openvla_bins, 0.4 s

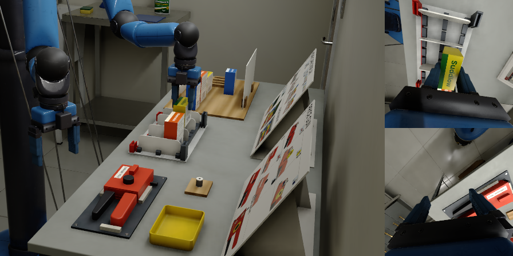R -328 62 1275, -6 93 37, 65 -25 72, 94. L -30 -74 1670, -6 92 38, 97 14 -19, 40. Base. Camera 683, 6 -92 -38

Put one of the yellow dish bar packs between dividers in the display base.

128 128 128 128 128 128 255 127 156 139 128 128 128 100 128 128 128
